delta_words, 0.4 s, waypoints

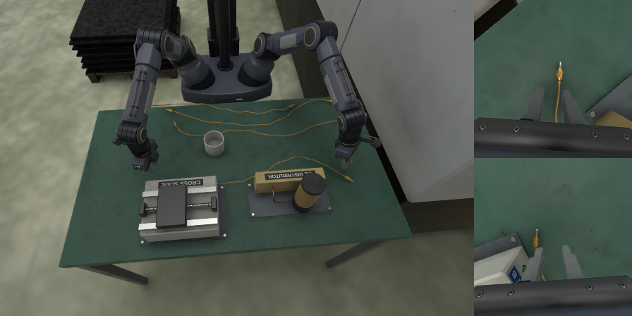R -322 859 473, 0 100 0, 19 0 98, 28. L 431 863 496, 24 95 -20, -64 0 -77, 28. Base. Camera 1785, 0 86 52, 100 0 0

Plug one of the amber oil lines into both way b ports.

R left 25 down 27 near 28 tipnear 1 cw 8 L right 15 down 21 near 25 tipnear 1 ccw 3 tipright 1
